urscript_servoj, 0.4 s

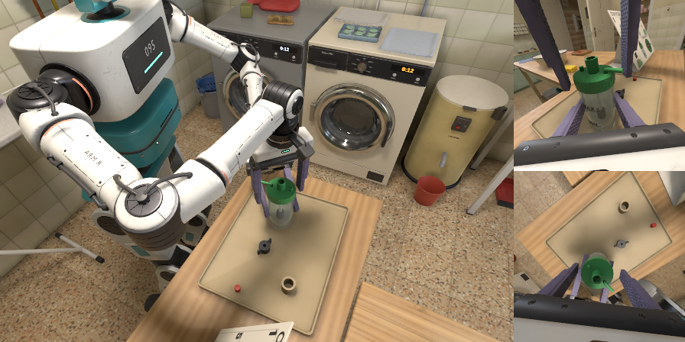R joints 81 34 -79 99 -97 97 123, 465 -141 131, -1 0 -100, -87 -50 1, 99. L joints 52 25 -88 96 24 -12 -148, 472 -145 63, 36 -87 -35, -92 -39 0, 66. Torso joints 389. Base. Camera 520 -623 703, -15 68 -72, 98 18 -4
servoj([1.4096, 0.5917, -1.3734, 1.7199, -1.6845, 1.7014, 2.1537]) # right
rq_move(57) # right
servoj([0.9127, 0.4397, -1.5410, 1.6735, 0.4169, -0.2023, -2.5854]) # left
rq_move(123) # left
set_torso([0.389])
set_base([0.000, 0.000, 0.0000])

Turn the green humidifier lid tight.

servoj([1.4095, 0.5890, -1.3724, 1.7211, -1.6861, 1.7017, 2.1773]) # right
rq_move(40) # right
servoj([0.8892, 0.4365, -1.5214, 1.6802, 0.4012, -0.2135, -2.5863]) # left
rq_move(142) # left
set_base([0.000, 0.000, -0.0001])
